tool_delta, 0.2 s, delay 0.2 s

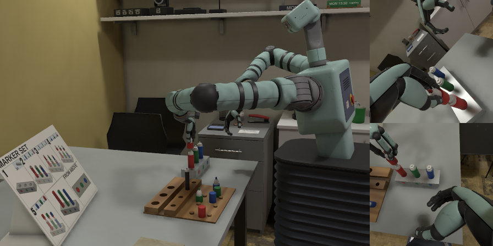R 196 438 1649, 10 64 -76, -64 63 45, 44, tips 13 11 104, 20 68 105, 6 67 105. L 8 453 1564, 0 100 0, -33 0 -95, 11, tips 12 -28 105, 20 -50 106, 6 -52 105. Base. Camera 610, -1 24 97, 100 3 0

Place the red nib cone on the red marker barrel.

R500500500500500500499t500501501i500500500m500499501 L502502506502505500489t501493498i500505498m500504498 B500500500
